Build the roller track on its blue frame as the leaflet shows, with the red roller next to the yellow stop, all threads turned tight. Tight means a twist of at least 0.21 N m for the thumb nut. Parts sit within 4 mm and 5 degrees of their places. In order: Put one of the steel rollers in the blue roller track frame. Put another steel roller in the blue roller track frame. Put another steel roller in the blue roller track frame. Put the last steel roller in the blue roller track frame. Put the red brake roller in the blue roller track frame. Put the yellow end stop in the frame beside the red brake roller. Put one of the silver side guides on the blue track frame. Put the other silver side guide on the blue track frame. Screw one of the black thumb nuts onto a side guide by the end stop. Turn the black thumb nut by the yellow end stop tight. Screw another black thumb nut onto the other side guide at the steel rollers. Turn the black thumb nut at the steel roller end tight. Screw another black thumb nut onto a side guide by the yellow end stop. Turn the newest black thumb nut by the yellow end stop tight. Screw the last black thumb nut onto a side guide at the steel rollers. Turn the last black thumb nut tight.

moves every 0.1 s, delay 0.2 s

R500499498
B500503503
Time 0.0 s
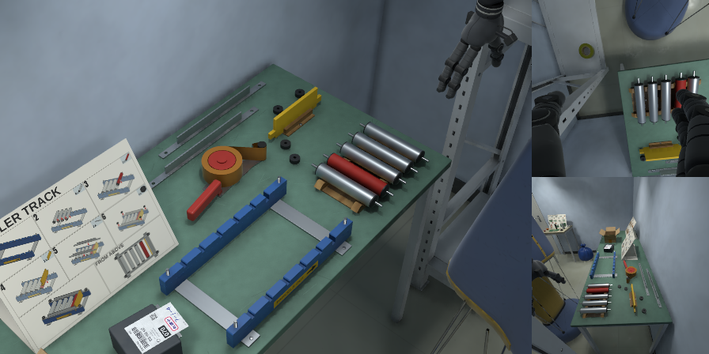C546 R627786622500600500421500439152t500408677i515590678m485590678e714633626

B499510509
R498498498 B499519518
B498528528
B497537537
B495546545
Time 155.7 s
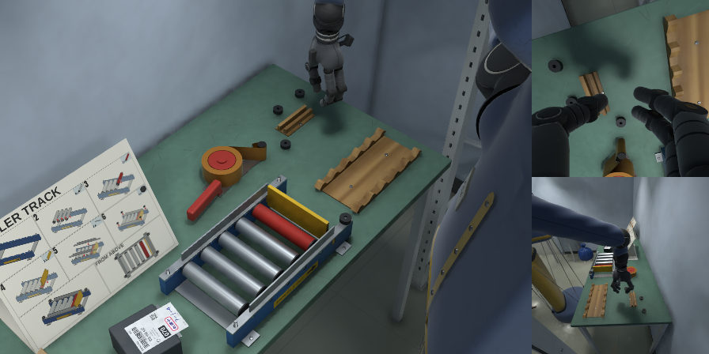C546 R538827656500600499550499414035t500471676i515528678m485528678e632688628

R482502547502496500500
R481505546502496500500
R482511544502496500500e458525501
R484518540502497500500
R488525528502497501500
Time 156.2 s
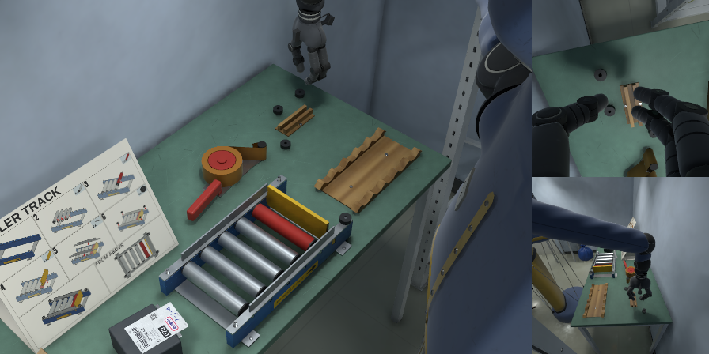C546 R529830681500600499557499418035t500471676i515528678m485528678e617699630

R495531514
R499526505502499500500
R501518500
R502508498
hold
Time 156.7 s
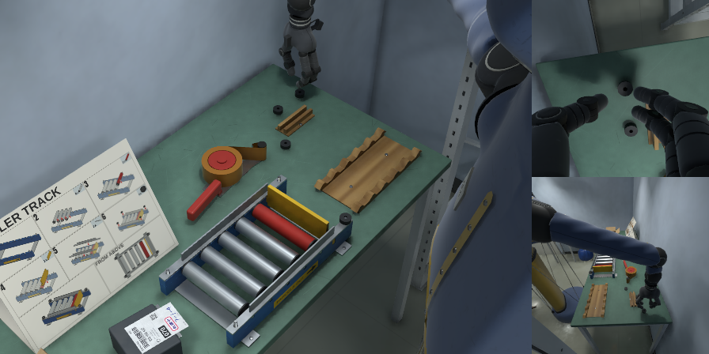C546 R524844692500600499560500420035t500471676i515528678m485528678e602710629

R500498498
hold
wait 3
R501498499
hold
R501498499
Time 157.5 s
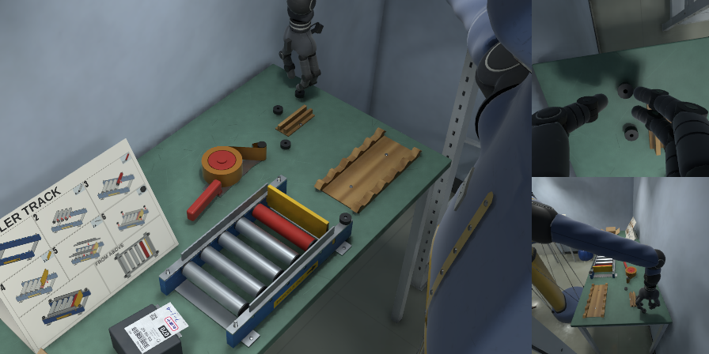C546 R524845692500600500560500420035t500471676i515528678m485528678e602711629

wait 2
R502504497
R504511496
R505517496
R504519497
R502515498
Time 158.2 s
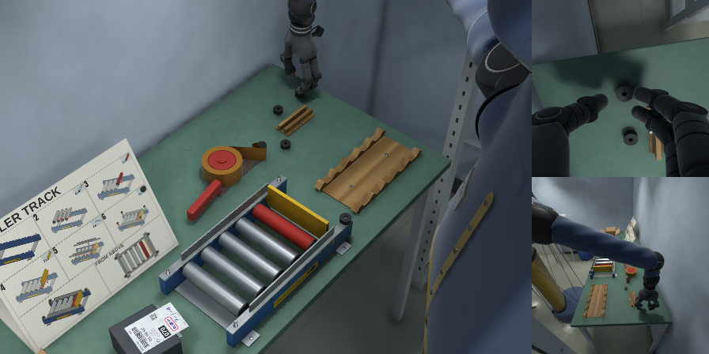C546 R525849692500600500560500420035t500471676i515528678m485528678e601712629

R502510499
R502504498
R501500498
hold
Rt500503500i500496500m500495500
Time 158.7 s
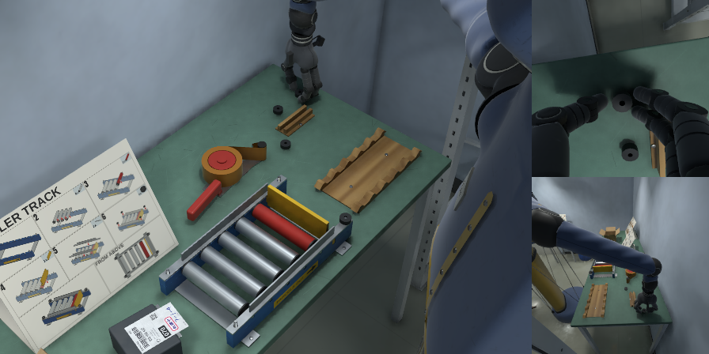C546 R526856691500600500560500420035t500471676i515528678m485528678e599715628

Rt500511500i500488500m500488500
Rt500511500i500488500
Rt500506501i500495500m500494500
Rt500502499i500498499m500497499
Rt500508496i500494497m500493496
Rt500513494i500490496m500489495
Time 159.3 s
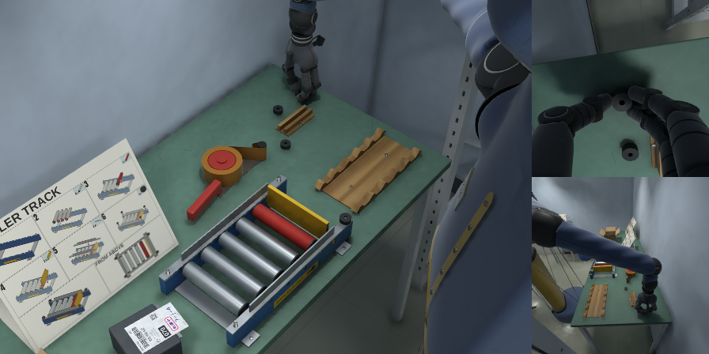C546 R526856691500600500560500420020t500477677i515520679m485520679e599715628

Rt500515494i500489496m500488496
Ri500489496
R501498498
Rm500489496
Rt500509497i500492497m500492497
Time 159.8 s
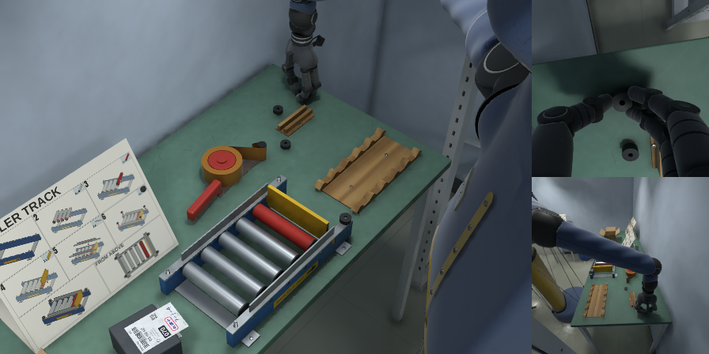C546 R526856691500600500560500420018t500479676i515520678m485519678e599715628

hold
R500497499
R500491499
R501483499
R502472498
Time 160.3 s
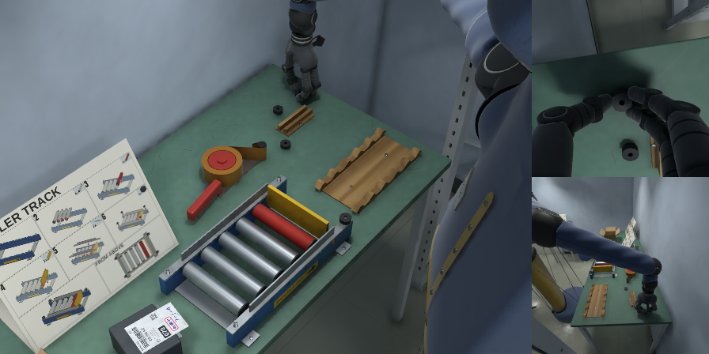C546 R526856691500600500560500420019t500478676i515520678m485519678e599715628

R502463497
R498455492500499500500
R494453484499498500500t500511496m500491497
R489460471499495500500t500513495i500490497m500490496
R485470460499491499500t500514494i500489496m500489496
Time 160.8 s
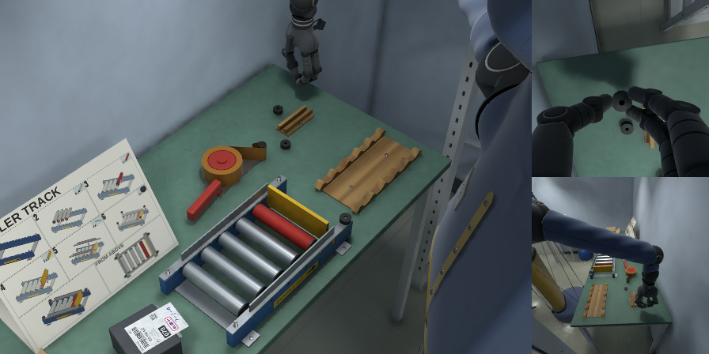C546 R525838689499600501560501420019t500478676i515520678m485519678e606708629

R482483454500487499500
R480491452499484500500t500514495
R480497452499482500500
R481498453499481500500t500512496i500490497m500490497
R482499453499481500500t500511496i500491497m500491497
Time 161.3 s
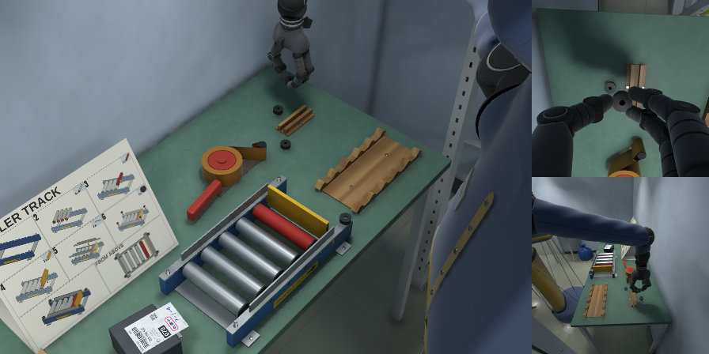C546 R516827668499600501576501435018t500479676i515520678m485519678e611702630

R482498454499481500500t500510496i500492497m500492497
R482498453499482500500t500509497e484505500
R482498453500482500500i500492498
R482498454500482500500
R482499454499481500500m500493498
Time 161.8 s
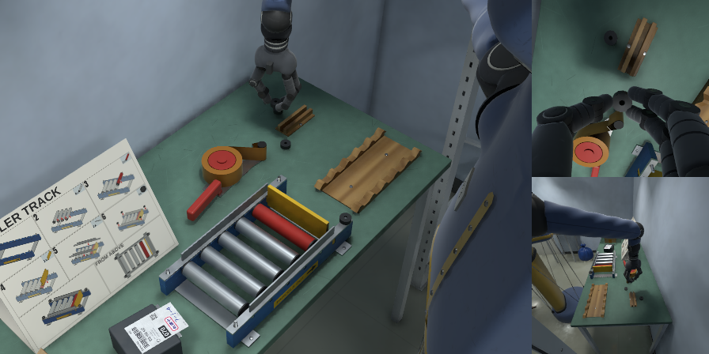C546 R506828644499600501594501465019t500478676i515520678m485519678e608703630

R482498455499481500500
R482498453500481499500
R482498453500482499500i500492497m500492497
R482498453499482500500
R482498454500481500500
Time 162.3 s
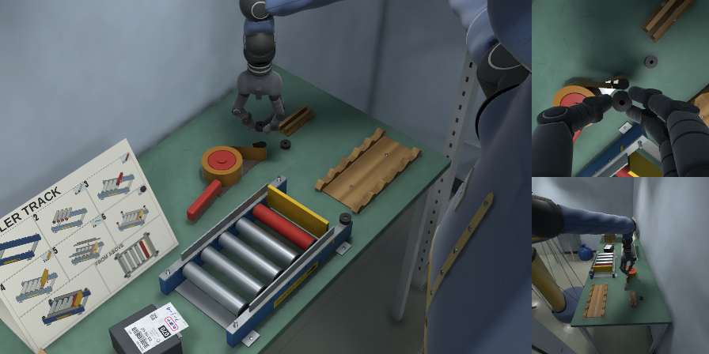C546 R495827620500600501600500499019t500478676i515520678m485519678e599708629

R482498453500481500500e472510495
R482499454499482500500e473509495
R482499455499482500500e472510494
R482498453500481500500
R482498453500481500500e467506492
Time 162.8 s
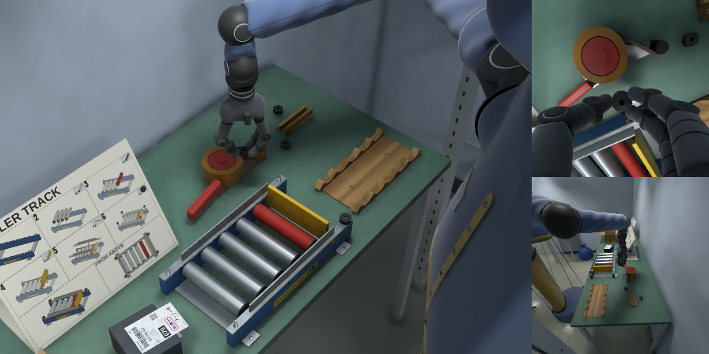C546 R485828596499600500595500532019t500478676i515520678m485519678e586713627

R482498454500482500500e463495492
R481498454500482500500e458486491
R482498454500481500500e456480490
R482498454499481500500e457483488
R482497455499482500500t500511496i500491497m500492497e457487485
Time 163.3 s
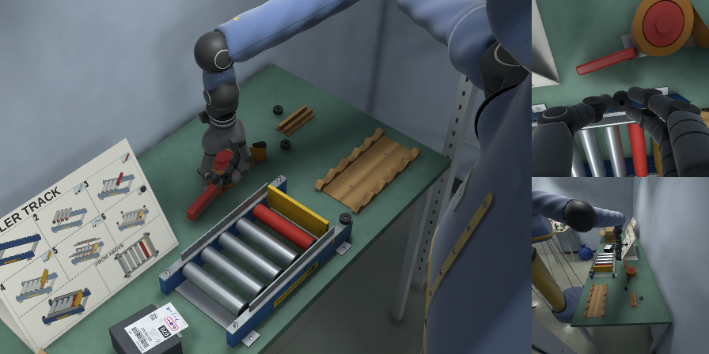C546 R475828572500600500578500562019t500478676i515520678m485519678e567713623

R482497454500482500500t500512496m500491497e457490483
R482498454500482500500t500513495i500490496e460496482
R482498454500481500500e463502481
R482498453500481500500e460497478
R482498453500482500500e457490475
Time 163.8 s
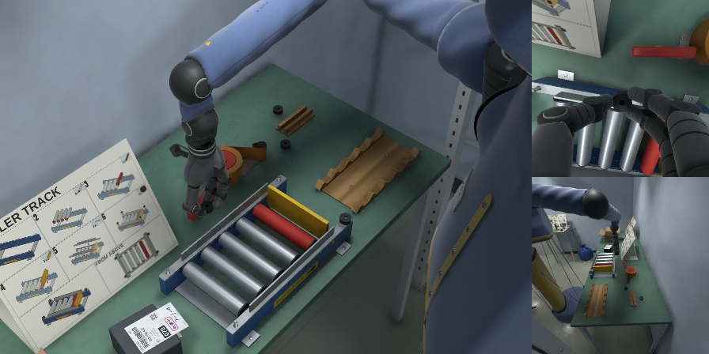C546 R465827548500600500553500585018t500478676i515519678m485519678e543706615

R481499452500483500500t500513495m500490496e458494473
R481500452500485500500t500514495i500489496m500489496e461500472
R482503454499488500500
R484505460499492500500
R490508471
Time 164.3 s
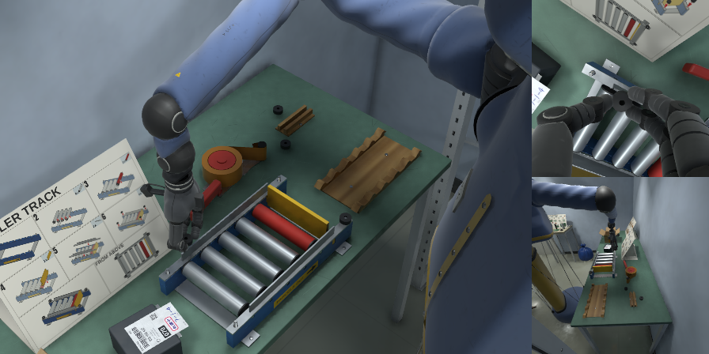C546 R454828523500600500524500597018t500478676i515519678m485519678e521703601

R494508482500499501500t500509497i500492498m500493498
R498505492t500510496i500492497
Rt500510497
Ri500492497
hold
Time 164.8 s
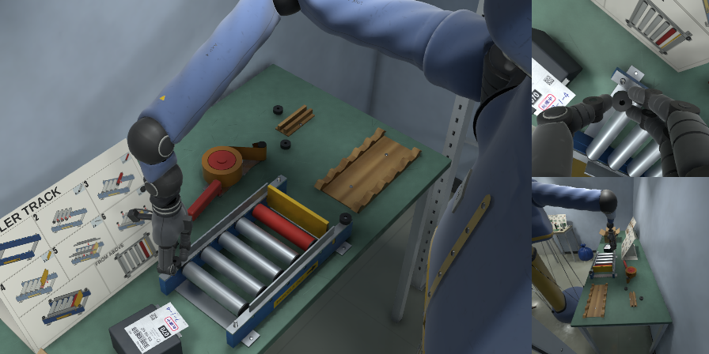C546 R449832513500600500519500598019t500478676i515520678m485519678e511707592

R499499499
R491503500
R485506502
R488506501
R496504500
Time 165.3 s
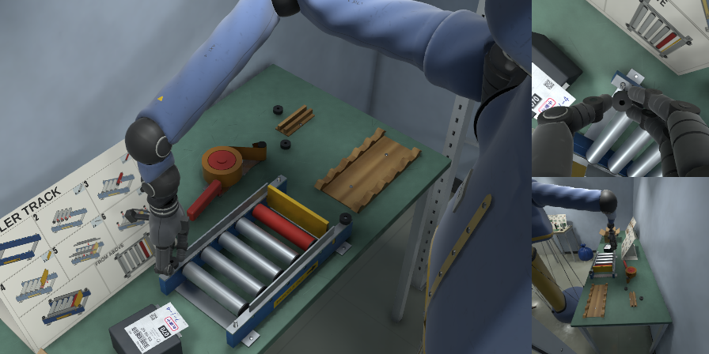C546 R447833513500600500519500598019t500478676i515520678m485519678e510707592

R501502499
R502501499
R501501498
R501502498
R500503499
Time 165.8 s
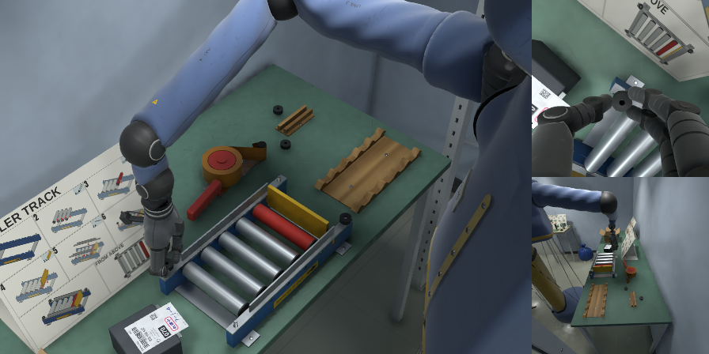C546 R445835514500600500519500598019t500478676i515520678m485519678e509709590

R500504499
R501504499
R501503499
R501502499
R501501499
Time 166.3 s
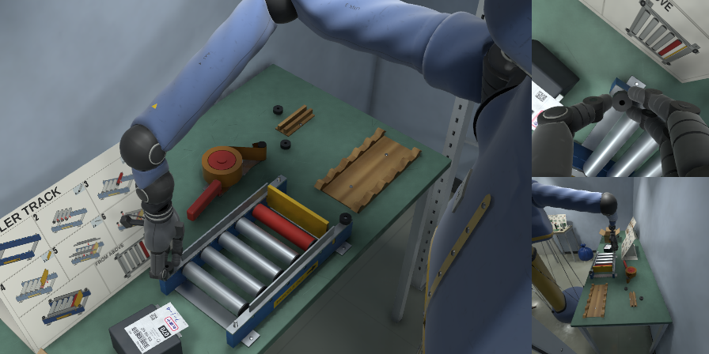C546 R445838514500600500519500598019t500478676i515520678m485519678e509710590

Rt500511496m500492497
Rt500512495i500490497m500491497
Rt500513495i500489497m500490497
Rt500514494i500489496m500489496
R501499499501503500500
R500499499500521500500t500514495
R500499499500540500500e503509501
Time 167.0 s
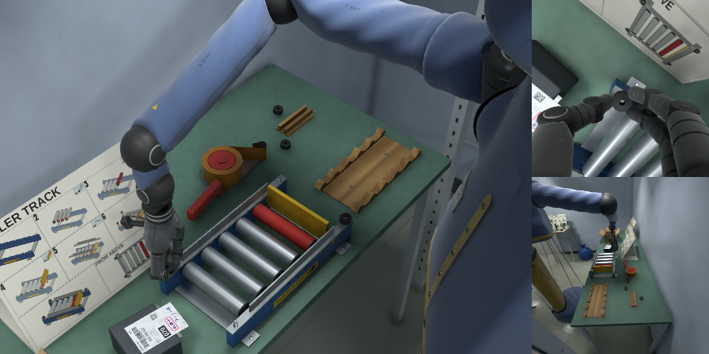C546 R445839514500600500519500598018t500479676i515520678m485519678e509711590

R500499499500549501500
R500499499500550501500
R500499499500551500500
R500499499500551500500
R501499499500551500500e504510501
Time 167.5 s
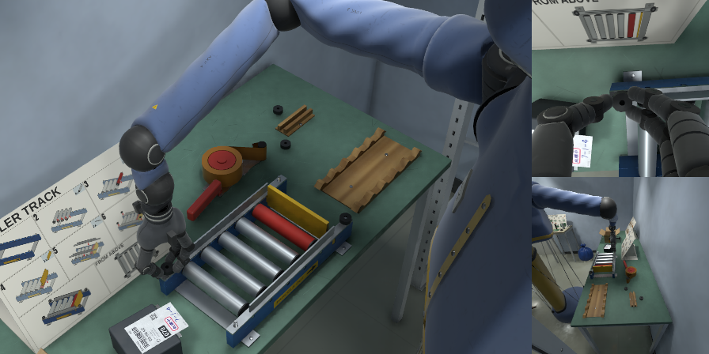C546 R444839514499600500581501559018t500479676i515520678m485519678e510715590

R501499500500550501500
R501499500501551501500
R501499500500551500500
R501499499500550500500
R502499499500550500500
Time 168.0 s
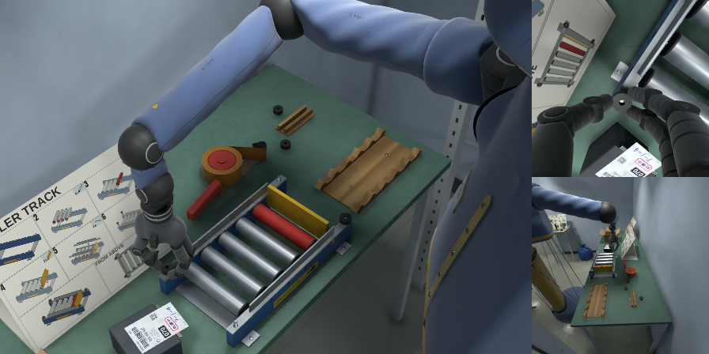C546 R444839514499600500595501469018t500478676i515520678m485519678e513721591

R502499499500549501500e504509500
R502499499500548501500
R502499499500549500500
R502499499500549500500
R502499498500549500500
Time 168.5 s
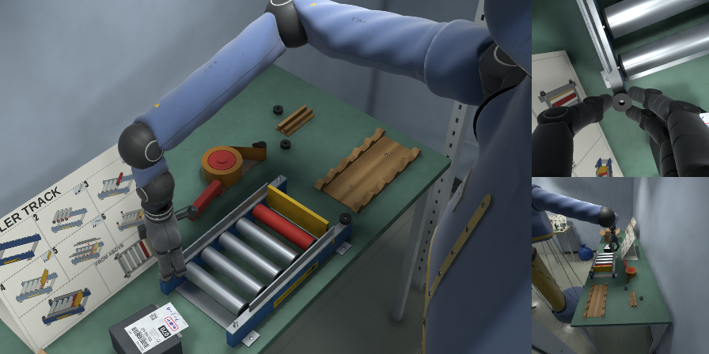C546 R444839515499600500534500406018t500478676i515519678m485519678e515726591

R502499498500548500500
R502499498500548500500e502508499
R502499498500548500500
R502499497500548501500e502506499
R502499497500546501500e498494500
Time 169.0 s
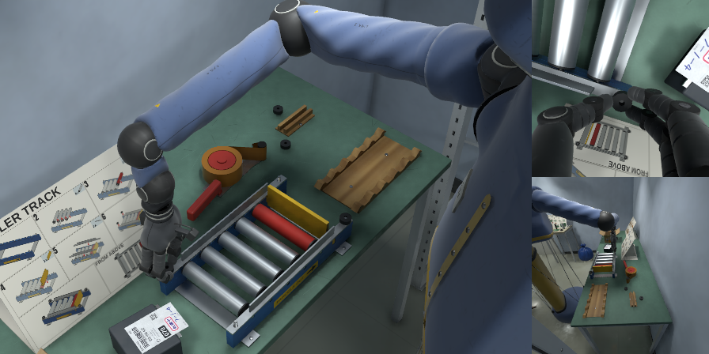C546 R445839515500600500448500414018t500478676i515519678m485519678e517732591

R502499497500545500500
R502499497500546500500e500502499
R501499497500548500500
R501499497500548501500
R501499497500548501500t500513495i500491497m500491497
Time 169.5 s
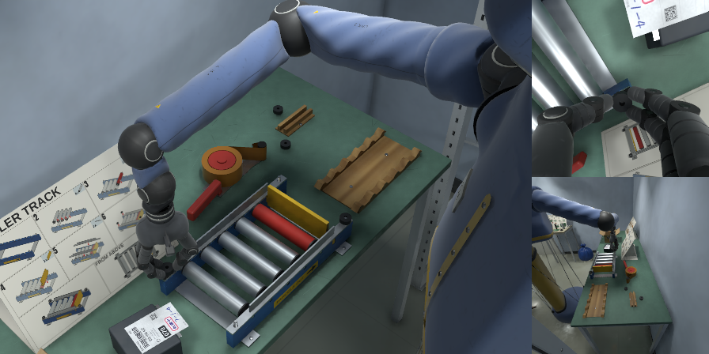C546 R445839515500600500401500484018t500478676i515519677m485519678e517732590

R501499497500536500500t500506498i500496499m500496499e500503499
R501499497500518500500t500499500i500500499m500501500e497494500
R500499498500506500500t500498500i500501500m500501500
R501499498t500497500i500502500m500502500
Rt500497500i500503500m500502500
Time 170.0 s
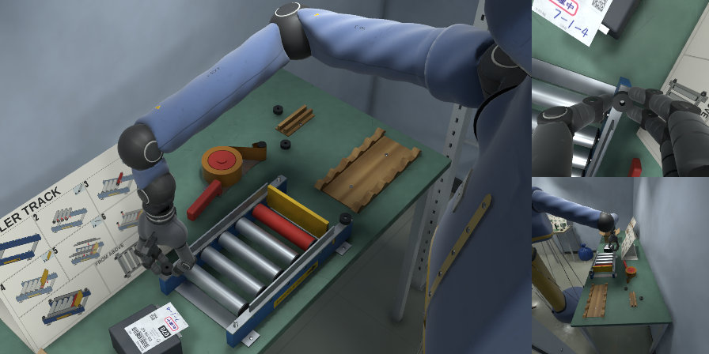C546 R445839514500600501410499543021t500478676i515521678m485521678e517734590

Rm500502500
R500499499500499500500t500499500i500502500
R500498499500485500500m500501499
R501497499500466500500
R501497500500455500500e498490503
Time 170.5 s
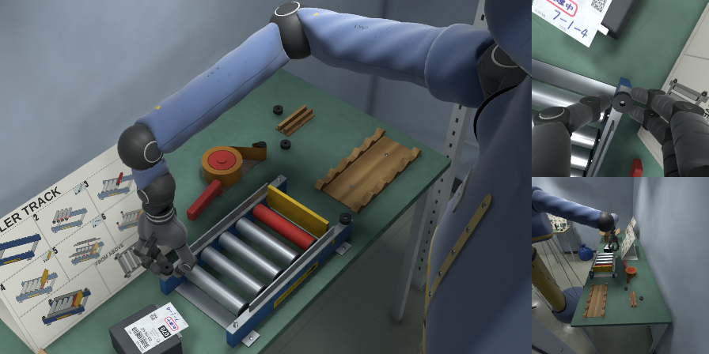C546 R445839514500600500409500541027t500474676i515524678m485523678e517733590

R501497501500452500500
R500496501500451500500
R501497500500451499500m500501500
R500497500500451499500e495488500
R500498499500452500500t500499500i500501500
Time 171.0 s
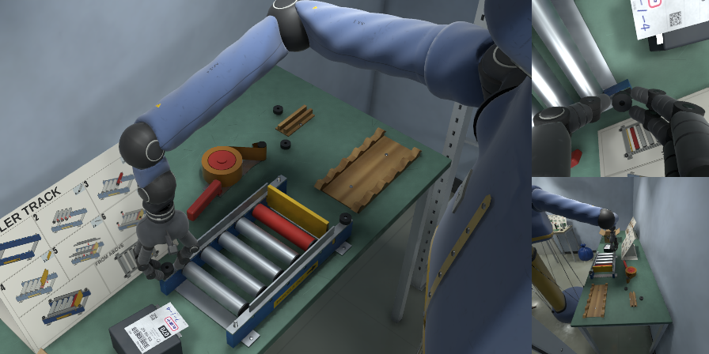C546 R445838515500600500409500460027t500474676i515524678m485524678e516729591

R500498499500451500500
R501498500500451500500
R500498500500451500500
R500499499500452500500e495489499
R499498498501452500500
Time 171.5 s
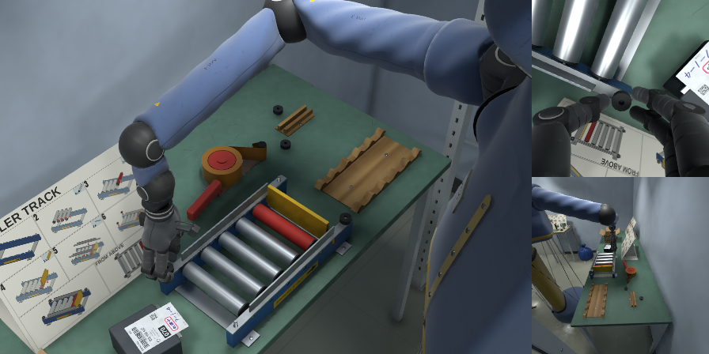C546 R445838515500600500475500403029t500473676i515525678m485525678e514724591

R499498498501451500500
R500498498500451500500
R500498499500452499500
R501498499500452499500e495490498
R500499498500451500500
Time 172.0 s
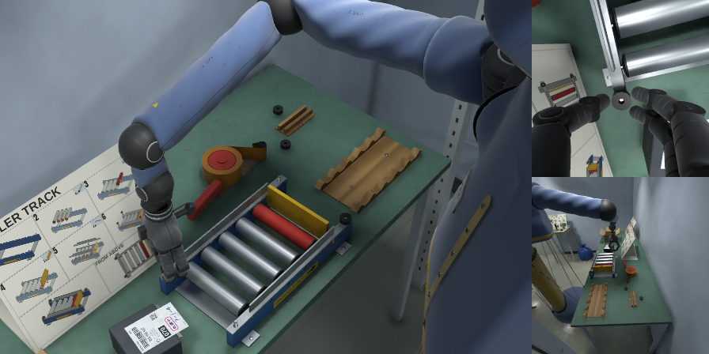C546 R444838515499600500560500420029t500473676i515525678m485525678e512718591

R500498497500451500500e495488498
R501499497500451500500
R500498498500450500500
R502499499500449500500e495488498
R501498498500449500500
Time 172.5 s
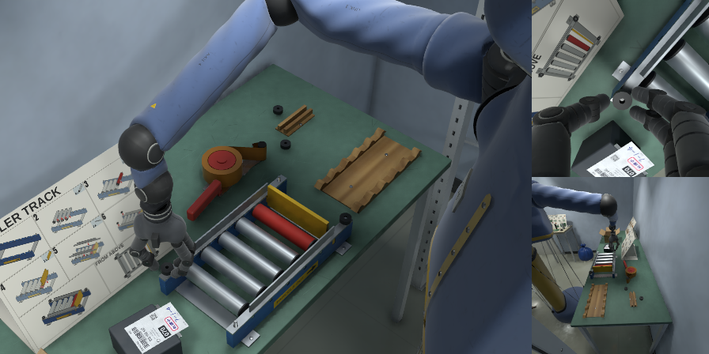C546 R444838514500600500600500498029t500473676i515525678m485525678e509712590

R502498498500449499500
R502499498500449499500
R501500499500450500500e495487497
R502500499500449500500
R501499499500450500500
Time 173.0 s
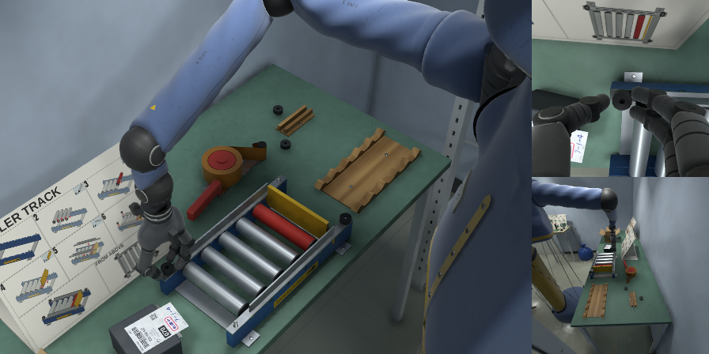C546 R445838514500600500560500580029t500473676i515525678m485525678e506705588

R502500499500450500500
R502500499500456500500t500506500i500494500m500495501
R502500499500474500500t500501500i500500501m500501500
R501498499500490500500t500505498i500497499m500497499
Rt500509497i500493498m500493498
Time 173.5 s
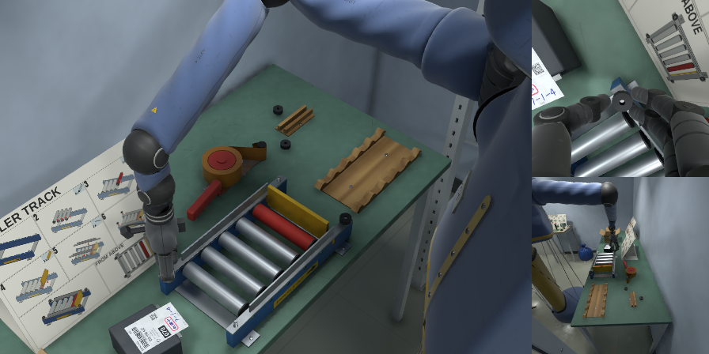C546 R445839514499600500479500598024t500476676i515523678m485523678e504699586

Rt500515495i500488496m500488497
R501499499500500500500
hold
hold
R500499499500521500500e501506500
R500499499500541500500
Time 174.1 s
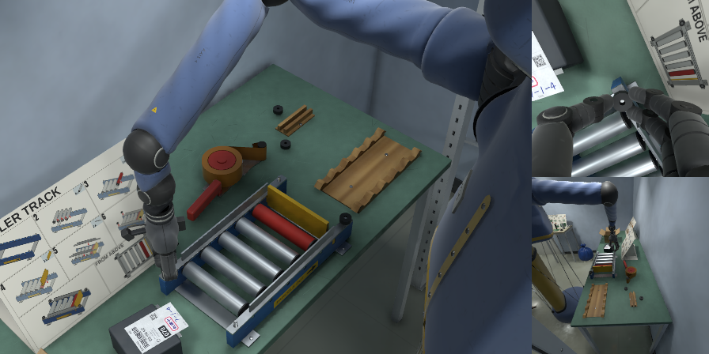C546 R445839514499600500475500597018t500479675i515521677m485520677e503698586

R500499499500550500500
R500499499500550501500
R500499500500550501500e505515503
R500499500500550500500
R500499500500550500500
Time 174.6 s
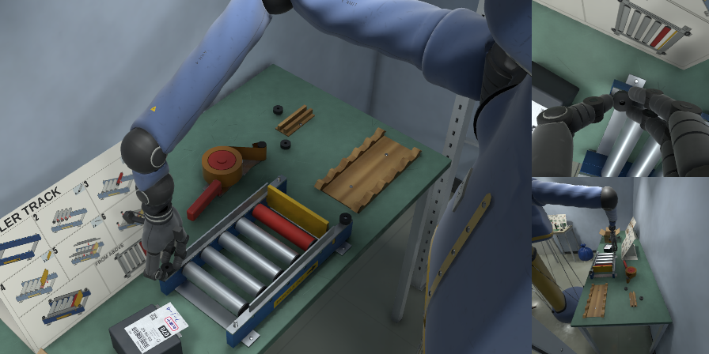C546 R444839514500600500548500587018t500479676i515520677m485519677e506704588

R500499500501551501500
R500498500501551501500e504512502
R501499500500550500500
R501499500500550500500
R501498500500550501500
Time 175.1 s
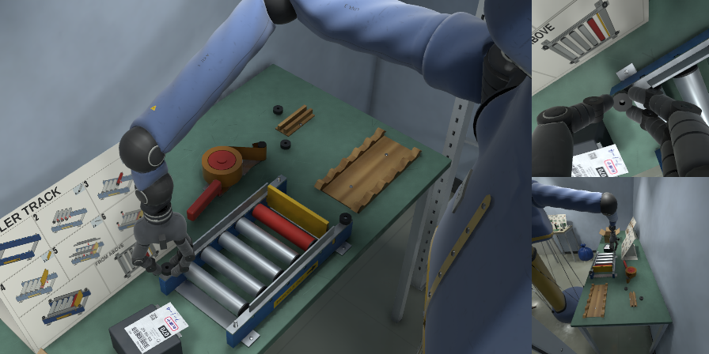C546 R444839514500600500599500513018t500479676i515520677m485519677e508710589

R502499500500551501500e506513502
R502499500500550500500
R502498499500550500500
R502498499501550500500
R502499499501550500500e504512500
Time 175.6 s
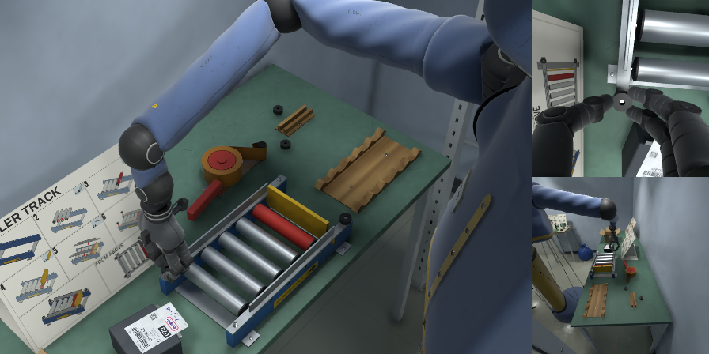C546 R444839515500600500570500429018t500479676i515520677m485519677e511717591

R503498499500550500500
R503498498500549501500e504509501
R503499498500548501500
R502498498500548500500
R502498498500549500500
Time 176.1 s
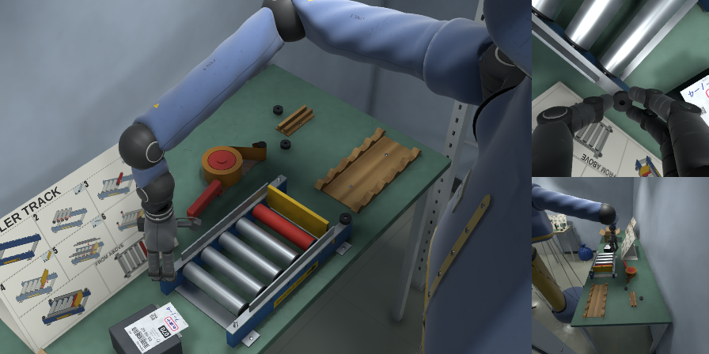C546 R445839515499600500486500401018t500479676i515520677m485519677e514723591

R502499497500548500500e503509499
R502498497500548500500
R502498497500548500500
R502498496500549501500
R501498496500548501500
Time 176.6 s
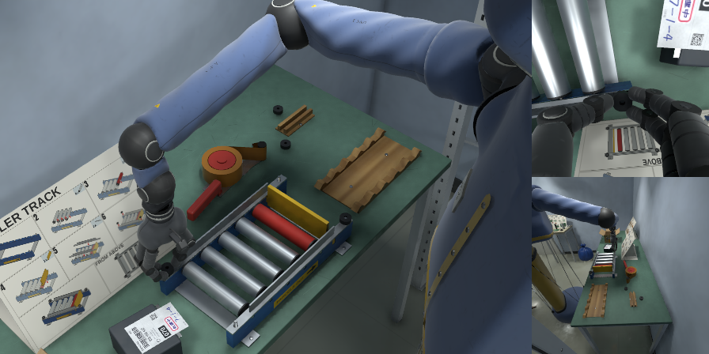C546 R445839515500600500414500449018t500479676i515520677m485519677e516728591

R501498496500548500500e501508498
R501498496500546500500t500510496i500493498m500493497e500505498
R500498497500532500500t500504499i500497499m500497499e499501499
R500498497500515500500t500499500i500501500m500501500e498496500
Rt500498500i500502500m500502500
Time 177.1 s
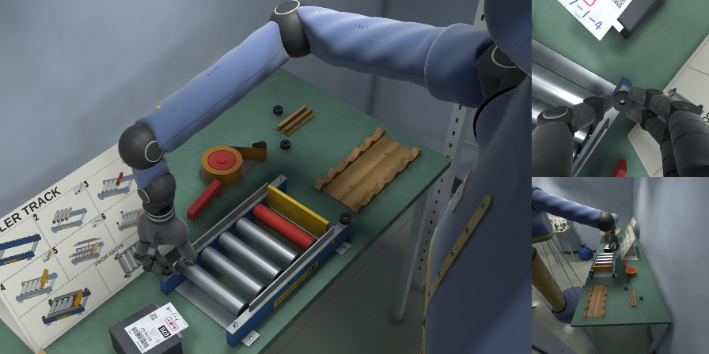C546 R445839514500600500405500531018t500479676i515521677m485520677e517733590

Rt500497500i500502500m500502500
hold
hold
R501498499500480500500
R501497500500460500500
R501497500500452500500e498489502
